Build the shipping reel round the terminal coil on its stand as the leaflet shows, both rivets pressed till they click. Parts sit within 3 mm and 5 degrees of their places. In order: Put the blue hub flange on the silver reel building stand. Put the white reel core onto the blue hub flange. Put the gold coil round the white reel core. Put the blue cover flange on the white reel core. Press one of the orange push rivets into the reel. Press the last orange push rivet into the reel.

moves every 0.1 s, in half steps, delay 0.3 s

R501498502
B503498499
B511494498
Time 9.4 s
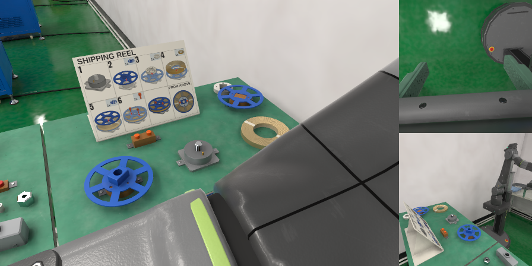C538 R455590260500600500585500552110e541501272

B521488496
R501500507 B532482495
B540477493
B547473491
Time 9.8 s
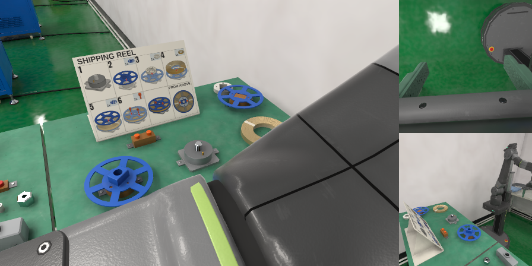C538 R455590263500600500585500552110e541501274

B552470490
B554469490
B555469490
B553470491
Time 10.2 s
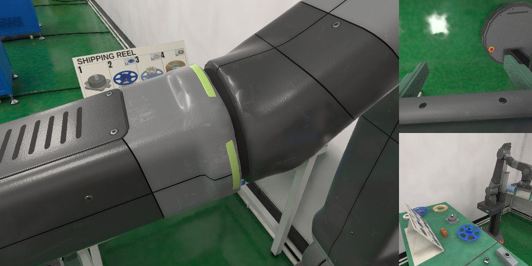C538 R454590288500600500587500550110e541501294

B549472491
B543475492
B536479493
B527485495
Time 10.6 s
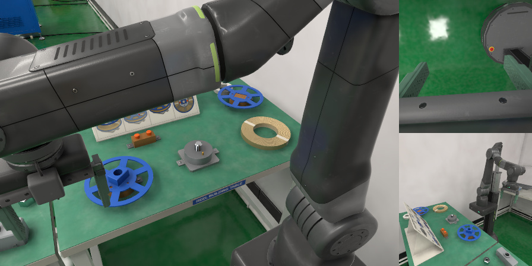C538 R454590319500600500588500547110e541501322

B516491497
hold
hold
hold
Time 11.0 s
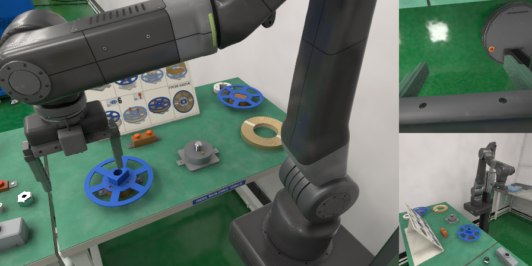C538 R454590338500600500589500546110e541501342

hold
hold
hold
hold
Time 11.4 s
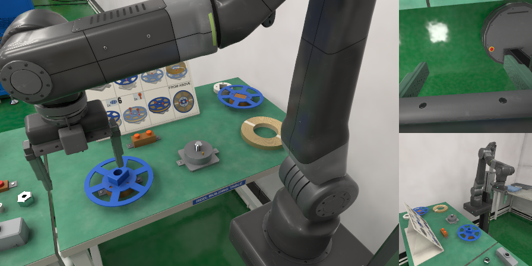C538 R454590338500600500589500546110e542501343

R501506517503496503497
R500514537505490506500
R497526559508482509491
R497534578512476511484
R496538589514472514500
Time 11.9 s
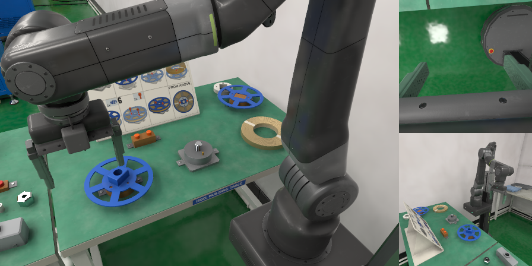C538 R454591340499600501588500548110e542501343

R497540593514470514492
R497542593516470516500
R496542595516470516493
R496542595516470516500
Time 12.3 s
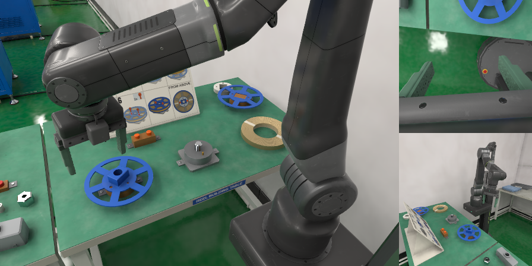C538 R453599357489599509577503564086e542500346

R494540593516472516495
R495536585514474514500
R498532572512478511500
R498522551509484508500
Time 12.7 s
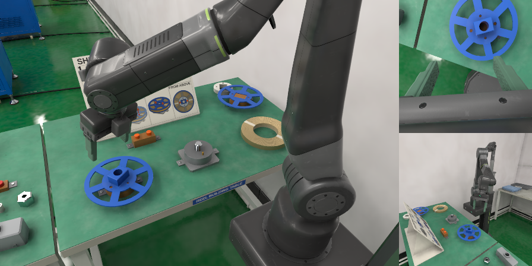C538 R452608378476596515560503580074e541501350

R499512530507490505500
R500504513
R501500504501500502497
R503498500501500502497
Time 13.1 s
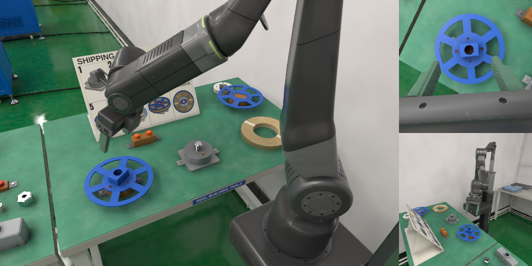C538 R451614391466592518548500588074e537502354

hold
hold
R501500502500500500497
hold
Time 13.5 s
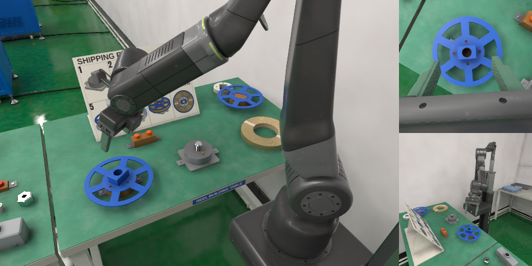C538 R451615392465592519547500588074e537502354

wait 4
R503498500
hold
hold
hold
R503502500
R503514500e500514500
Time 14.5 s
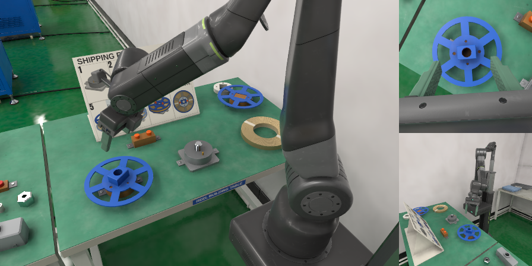C538 R451615392465592519547500588071e537502354

R503530500e500532500
R502542499e498542501
R500548500e496544501
R501550502e494544502
R503542500e500542500
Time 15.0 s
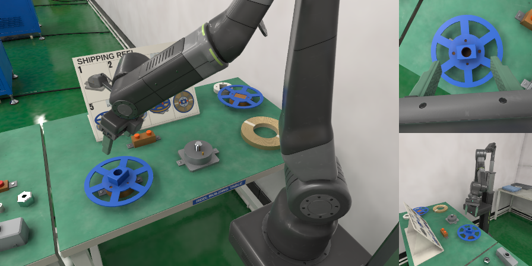C538 R451618392465592519547499588071e536505354

R503538500e503540500
R503536500e503540500
R503540500e500540500
R502538499e500540500
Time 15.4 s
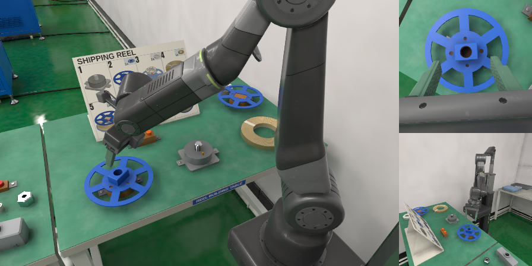C538 R451629392465592519547500588071e536515354

R500528500e507538499
R501512502e510526499
hold
hold
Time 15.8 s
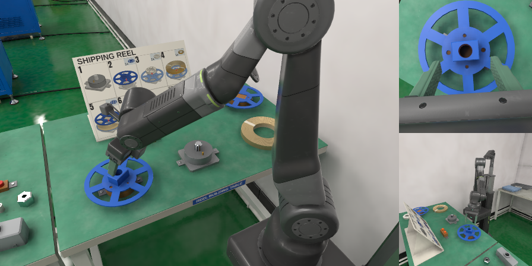C538 R451638392465592519547500588071e536524354

hold
hold
R493516504498502501500
R484532508
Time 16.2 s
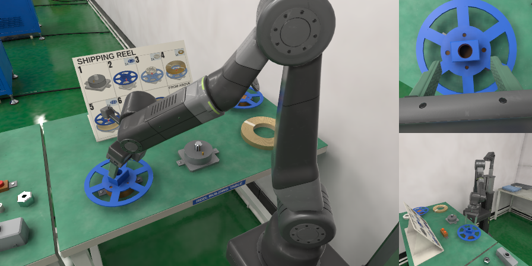C538 R451639392465592519547500588071e537527354

R481536511
R485534510
R488532507500500500500
R491528505
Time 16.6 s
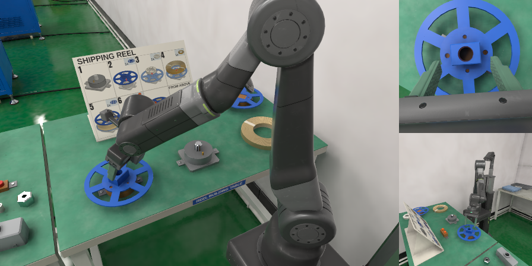C538 R449643393465592518548500588071e533528355

R494524505
R495518504
hold
hold
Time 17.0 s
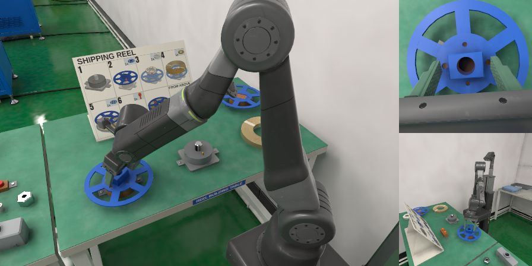C538 R446650395466592518548500588071e525531357

R503498500500500500460
R503500500500500500460
R503500500500500500460
hold
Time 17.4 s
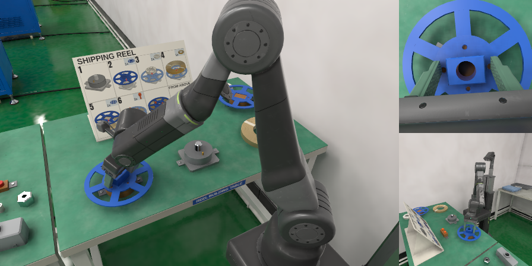C538 R445653396466592518548500588071e523532358

R503498500500500500460
R502498499500500500490
R500498500500500500490
R501498502498500501490
R503498500
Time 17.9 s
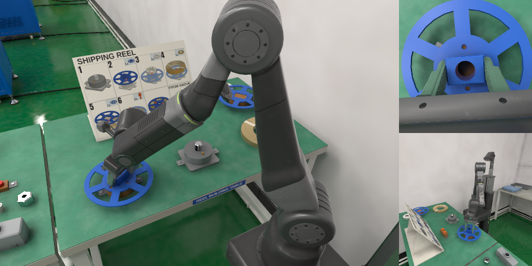C538 R445653396466592518548500588050e523532358

R503498500500500500500
hold
hold
hold
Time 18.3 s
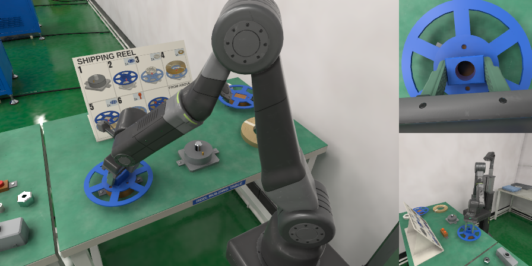C538 R445653396465592518548501588050e523532358

R502488499
R502472499
R506448501
R514430507500504500500
R540436524500512500500
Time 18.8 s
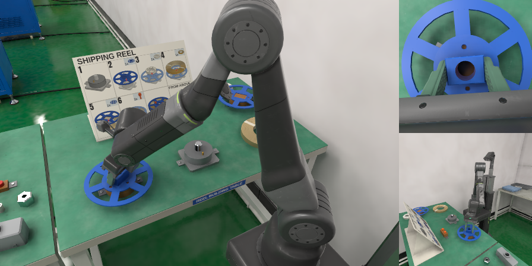C538 R445652396466592518548501588050e523532358

R570458540500520500500
R588480549500524500500
R592494551500528500500
R592498551500528500500
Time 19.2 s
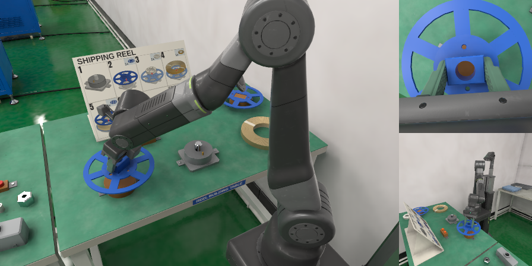C538 R449640398466592519551501586050e534528356

R592498551500526500500
R593500550500526500500
R593500550502528499500
R592500551500528497500
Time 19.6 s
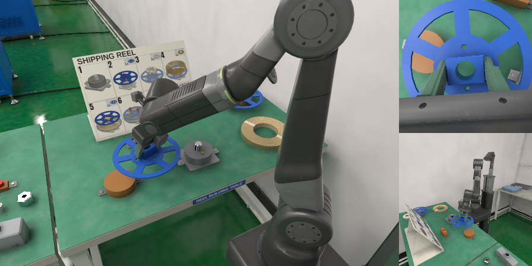C538 R468637409470592525567501574050e546525356

R592502551500528497500
R587508548502526499500
R577512542502522499500
R550520529500514500500
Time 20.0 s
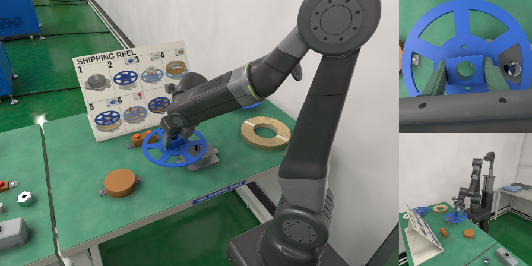C538 R488637420476592530581501559050e555524355

R524526514500508500500
R508518504
R503506500
hold
